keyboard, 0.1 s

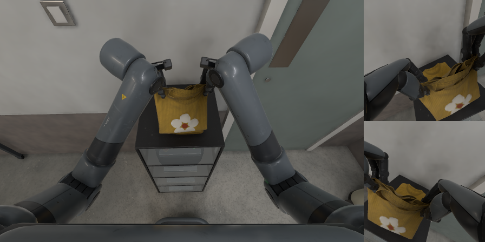R 73 398 412, -26 96 -6, -5 5 100, 2, tips 11 33 123, 24 49 124, 6 53 127, -13 48 121. L -64 404 407, 27 96 -4, 5 -6 -100, 2, tips 14 -33 124, 24 -50 125, 6 -52 127, -13 -48 121. Base. Head 0 55. Camera 1525, 0 82 57, 100 0 0

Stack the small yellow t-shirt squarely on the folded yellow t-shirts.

R> a1 f2 w6 k1 x2 L> f2 w5 k1 x2
